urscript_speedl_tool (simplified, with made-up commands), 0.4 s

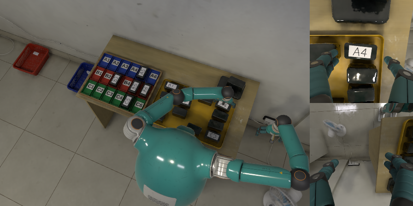R 556 1541 489, 1 100 0, -92 1 40, 111, tips 0 -65 145, 12 64 146, -12 64 146. L 354 1666 766, 10 98 17, 89 -1 -46, 111, tips 0 65 145, 12 -63 147, -12 -63 146. Base. Camera 1753, -6 90 42, 100 6 0

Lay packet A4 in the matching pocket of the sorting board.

right: speedl(in_tool([0.000, 0.000, 0.000, 0.00, 0.00, 0.00]), a=5)
right: rq_move(30)
right: set_thumb([0.000, 0.000, 0.000])
right: set_index([0.000, 0.000, 0.000])
right: set_middle([0.000, 0.000, 0.000])
left: speedl(in_tool([-0.002, -0.003, 0.111, 0.00, 0.01, 0.02]), a=5)
left: rq_move(30)
left: set_thumb([0.000, 0.000, 0.000])
left: set_index([0.000, 0.000, 0.000])
left: set_middle([0.000, 0.000, 0.000])
set_base([0.000, 0.000, 0.000])
